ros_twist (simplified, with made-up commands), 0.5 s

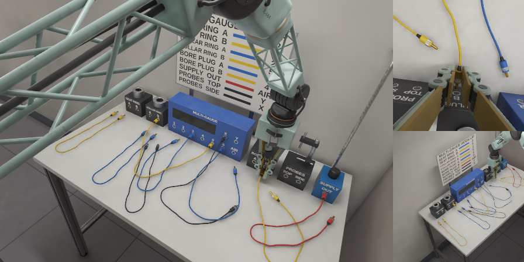R 929 -297 53, 0 0 -100, 0 100 0, 13. Base. Camera 193 -384 754, 70 37 -62, 52 -85 8

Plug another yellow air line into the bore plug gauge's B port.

twist: {linear: {x: 0.029, y: 0.004, z: 0.000}, angular: {x: 0.00, y: 0.00, z: 0.00}}
gripper: {position: 0.000}
cmd_vel: {linear: {x: 0.000, y: 0.000}, angular: {z: 0.000}}
